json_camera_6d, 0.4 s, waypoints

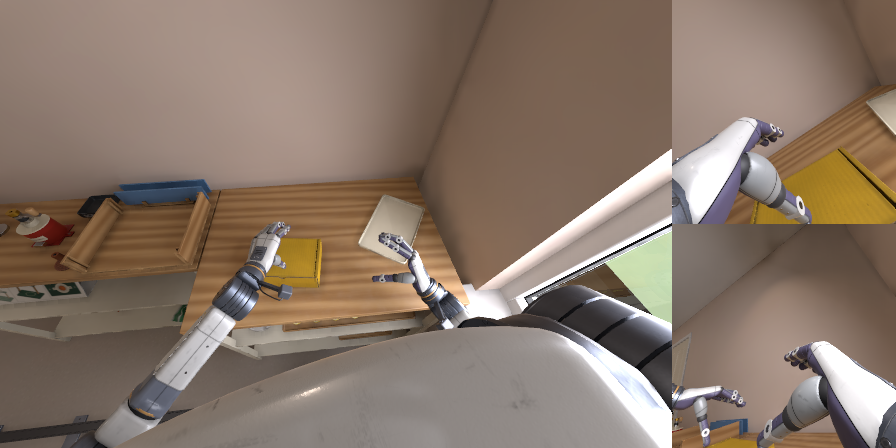R 116 94 595, -95 -18 24, 10 -94 -32, 96, tips 15 -12 123, 21 105 124, 4 106 126, -12 107 122, -28 103 103. L -156 67 676, 20 5 98, -6 100 -4, 96, tips 15 13 123, 21 -106 124, 4 -107 125, -13 -106 122, -28 -105 102. Base. Head -18 53. Camera 740, 0 -60 -80
{"right": {"position": [0.116, 0.094, 0.595], "rotation": [-0.283, 0.277, -0.918, 0.101, -0.944, -0.315], "gripper": 0.096, "thumb": [0.015, -0.012, 0.123], "index": [0.021, 0.105, 0.124], "middle": [0.004, 0.106, 0.126], "ring": [-0.012, 0.107, 0.122], "little": [-0.028, 0.103, 0.103]}, "left": {"position": [-0.156, 0.067, 0.676], "rotation": [0.978, 0.055, -0.200, -0.064, 0.997, -0.037], "gripper": 0.096, "thumb": [0.015, 0.013, 0.123], "index": [0.021, -0.106, 0.124], "middle": [0.004, -0.107, 0.125], "ring": [-0.013, -0.106, 0.122], "little": [-0.028, -0.105, 0.102]}, "base": [0.000, 0.000, 0.000], "head": [-0.309, 0.927]}

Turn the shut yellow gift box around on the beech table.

{"right": {"position": [0.150, 0.101, 0.578], "rotation": [-0.281, 0.277, -0.919, 0.102, -0.943, -0.315], "gripper": 0.096, "thumb": [0.015, -0.012, 0.123], "index": [0.021, 0.105, 0.124], "middle": [0.004, 0.106, 0.126], "ring": [-0.012, 0.107, 0.122], "little": [-0.028, 0.105, 0.102]}, "left": {"position": [-0.147, 0.073, 0.692], "rotation": [0.995, 0.100, 0.027, -0.084, 0.931, -0.356], "gripper": 0.096, "thumb": [0.016, 0.013, 0.123], "index": [0.021, -0.106, 0.124], "middle": [0.004, -0.106, 0.125], "ring": [-0.013, -0.106, 0.121], "little": [-0.028, -0.104, 0.103]}, "base": [0.000, 0.000, 0.000], "head": [-0.310, 0.927]}
